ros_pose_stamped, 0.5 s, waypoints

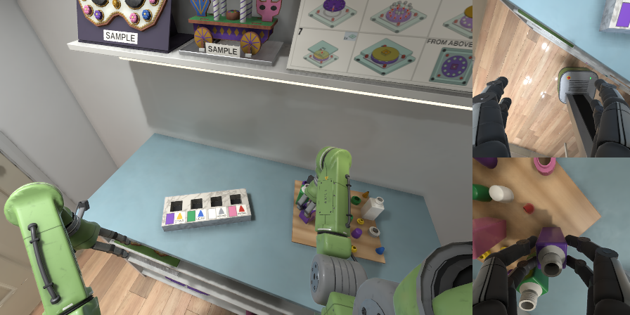R 470 -363 85, 0 0 -100, -37 93 0, 39, tips 18 -27 147, 18 28 146, -18 28 147, -18 -27 147. L 396 333 166, 0 0 -100, 0 -100 0, 126, tips 18 74 147, 18 -74 147, -18 -74 147, -18 74 147. Base. Head -10 45. Camera 113 -14 765, 70 -12 -71, -17 -99 0
right_pose: {position: {x: 0.4699, y: -0.3634, z: 0.0855}, orientation: {x: 0.186, y: -0.983, z: 0.000, w: 0.000}}
right_gripper: {position: 0.0386}
right_thumb: {thumb_x: 0.0184, thumb_y: -0.0266, thumb_z: 0.1466}
right_index: {index_x: 0.0184, index_y: 0.0280, index_z: 0.1464}
right_middle: {middle_x: -0.0184, middle_y: 0.0276, middle_z: 0.1466}
right_ring: {ring_x: -0.0184, ring_y: -0.0272, ring_z: 0.1465}
left_pose: {position: {x: 0.3956, y: 0.3330, z: 0.1660}, orientation: {x: -1.000, y: 0.000, z: 0.001, w: 0.000}}
left_gripper: {position: 0.1261}
left_thumb: {thumb_x: 0.0184, thumb_y: 0.0740, thumb_z: 0.1466}
left_index: {index_x: 0.0184, index_y: -0.0741, index_z: 0.1465}
left_middle: {middle_x: -0.0184, middle_y: -0.0741, middle_z: 0.1465}
left_ring: {ring_x: -0.0184, ring_y: 0.0741, ring_z: 0.1465}
base: {forward: 0.0000, left: 0.0000, turn_left: 0.000}
head: {pan: -0.173, tilt: 0.784}

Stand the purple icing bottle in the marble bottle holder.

right_pose: {position: {x: 0.4594, y: -0.3250, z: 0.1308}, orientation: {x: 0.225, y: -0.974, z: -0.001, w: 0.000}}
right_gripper: {position: 0.0227}
right_thumb: {thumb_x: 0.0184, thumb_y: -0.0146, thumb_z: 0.1424}
right_index: {index_x: 0.0184, index_y: 0.0117, index_z: 0.1419}
right_middle: {middle_x: -0.0184, middle_y: 0.0111, middle_z: 0.1414}
right_ring: {ring_x: -0.0184, ring_y: -0.0115, ring_z: 0.1417}
left_pose: {position: {x: 0.3958, y: 0.3327, z: 0.1660}, orientation: {x: -1.000, y: 0.000, z: 0.000, w: 0.000}}
base: {forward: 0.0001, left: 0.0001, turn_left: 0.000}
